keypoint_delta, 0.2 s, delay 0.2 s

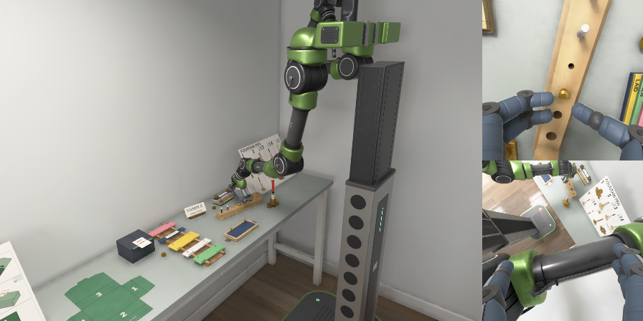R 399 94 1715, -12 99 0, -39 -5 92, 126, tips 0 -75 146, 12 74 147, -12 74 147. L -30 853 1666, 1 100 -2, -76 2 65, 20, tips 0 19 130, 12 -18 131, -12 -18 131. Base. Camera 1723, -1 35 94, 100 3 0

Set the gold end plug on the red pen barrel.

R500500500 L500518500496500503503500497t500500500i500500500m500500500 B500500500
